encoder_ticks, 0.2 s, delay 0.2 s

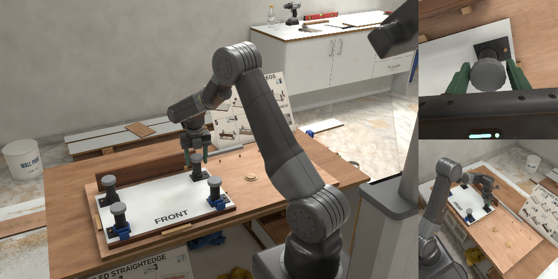R joints -18 48 73 0 59 -152, 622 113 930, 0 0 -100, -17 -99 0, 57. Torso joints 479. Base. Camera -508 520 1671, 81 -33 -48, -39 -92 -3
1844,2595,2882,2048,2715,314,57,479,0,0,2048

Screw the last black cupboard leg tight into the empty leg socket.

1843,2595,2884,2047,2712,126,42,479,0,0,2048
